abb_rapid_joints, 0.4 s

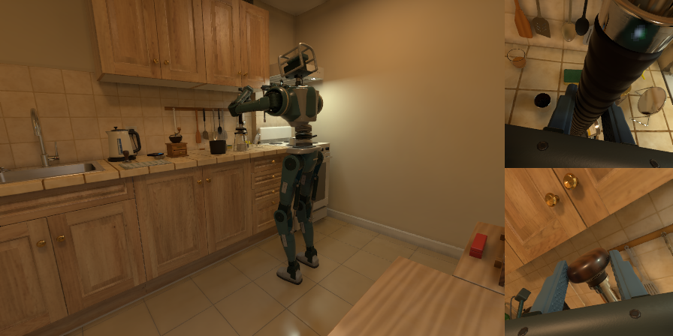R joints 116 68 -87 131 24 -49 -81, 501 -191 1452, 94 28 17, 32 -89 -31, 49. L joints 82 15 -56 92 39 -86 -135, 612 13 1285, 78 -21 -58, -26 -96 0, 29. Torso joints 504. Base. Camera -860 1370 1152, 69 -70 -20, -72 -70 -3
T_ROB_R: MoveAbsJ [116.1,67.9,-87.1,131.1,24.3,-48.8,-81.1], vmax, fine, tool0;
T_ROB_R: g_MoveTo 48.7;
T_ROB_L: MoveAbsJ [82.2,15.4,-55.6,92.3,39.4,-86.5,-134.6], vmax, fine, tool0;
T_ROB_L: g_MoveTo 28.8;
Set_torso [503.8];
Set_base [0.0,0.0,0.0];

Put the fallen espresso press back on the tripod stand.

T_ROB_R: MoveAbsJ [116.1,68.0,-87.0,131.4,24.2,-49.0,-81.0], vmax, fine, tool0;
T_ROB_R: g_MoveTo 38.9;
T_ROB_L: MoveAbsJ [81.1,15.9,-56.0,93.6,38.6,-86.0,-133.9], vmax, fine, tool0;
T_ROB_L: g_MoveTo 10.6;
Set_base [0.0,0.1,0.0];
